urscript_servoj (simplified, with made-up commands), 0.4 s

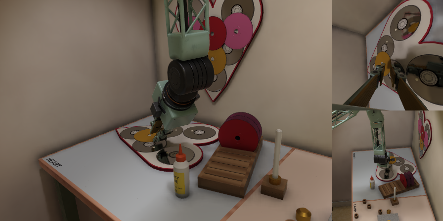R joints -5 57 120 -68 -43 94, 748 281 47, 24 66 -71, -24 -67 -70, 20. Torso joints 230. Camera 192 -330 411, 67 67 -32, 69 -72 -6
servoj([-0.0910, 0.9919, 2.0956, -1.1812, -0.7563, 1.6389])
rq_move(226)
set_torso([0.230])

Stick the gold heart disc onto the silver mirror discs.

servoj([-0.1756, 0.9918, 2.0312, -1.1635, -0.7212, 1.7254])
